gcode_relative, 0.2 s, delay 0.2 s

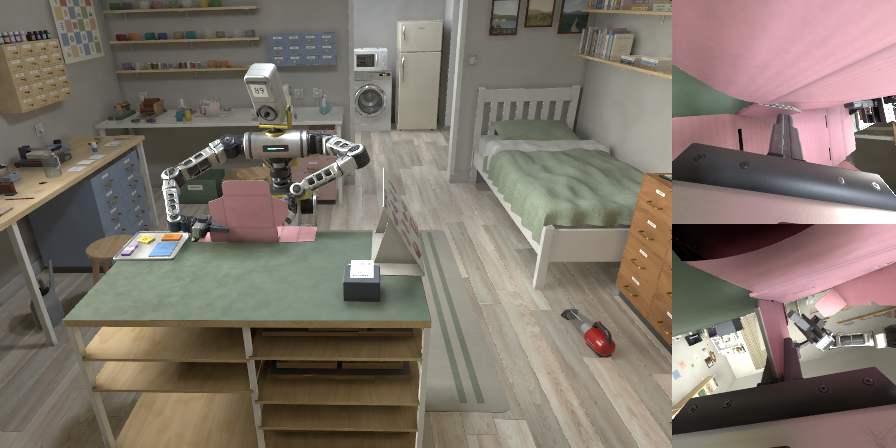R 481 -182 883, 5 99 -16, -100 6 7, 2. L 466 -17 864, 40 -62 -68, -36 -79 50, 0. Base. Camera 2218 257 1704, -91 0 -42, 2 100 -3

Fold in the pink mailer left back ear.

T1 G91 G1 X0.0 Y0.0 Z0.0 A0.0 B0.0 C0.0 S0.0
T2 G91 G1 X-7.7 Y6.2 Z0.6 A0.0 B3.0 C-0.3 S0.0
